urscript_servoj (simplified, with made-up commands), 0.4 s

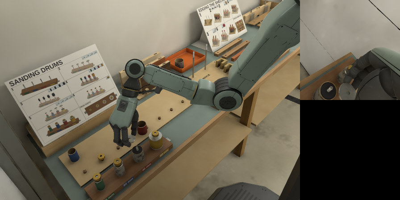R joints -36 19 94 36 -97 -62, 424 411 132, 0 2 -100, -31 95 2, 35, tips 19 29 149, 31 83 150, 8 83 150, -13 51 67. Torso joints 766. Base. Camera -126 736 815, 60 -49 -63, -68 -72 -9
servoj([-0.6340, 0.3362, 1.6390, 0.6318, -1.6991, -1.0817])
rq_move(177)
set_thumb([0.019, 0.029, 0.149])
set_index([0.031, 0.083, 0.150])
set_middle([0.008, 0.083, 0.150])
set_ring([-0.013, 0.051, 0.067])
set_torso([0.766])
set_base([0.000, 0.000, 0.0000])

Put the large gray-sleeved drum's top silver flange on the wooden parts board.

servoj([-0.5696, 0.5262, 1.2729, 0.6457, -1.6091, -1.2564])
rq_move(210)
set_thumb([0.020, 0.044, 0.146])
set_index([0.030, 0.076, 0.148])
set_middle([0.007, 0.075, 0.148])
set_base([0.000, 0.000, -0.0003])
